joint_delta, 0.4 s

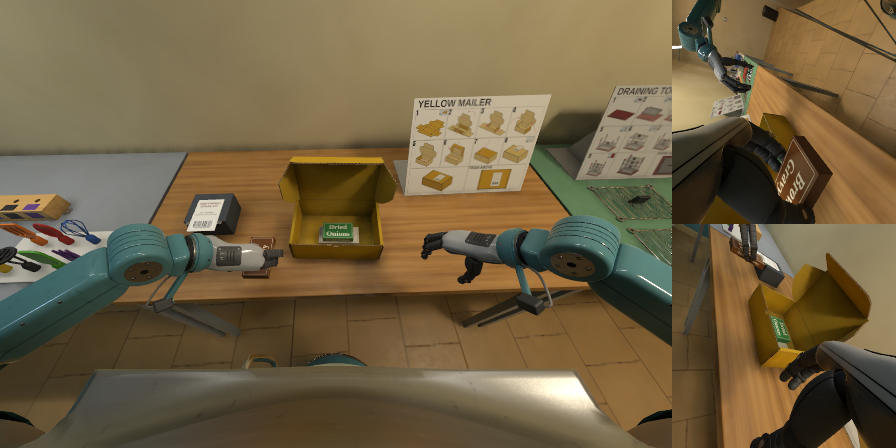R joints -2 64 -10 138 59 -60 1, 338 -240 134, 0 1 -100, 70 71 1, 71, tips 15 4 125, 21 90 125, 4 89 126. L joints 11 59 -30 137 55 -52 -47, 361 175 128, 50 0 -87, 1 100 0, 53, tips 16 -11 124, 21 -78 125, 4 -79 125. Torso joints 347. Base. Head 0 55. Camera 127 0 592, 58 0 -82, 0 -100 0

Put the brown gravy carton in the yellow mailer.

R499500501500500501500501t500500500i500500500m500501500 L627289385438373361554485t501486499i500510499m500505499 B500500500
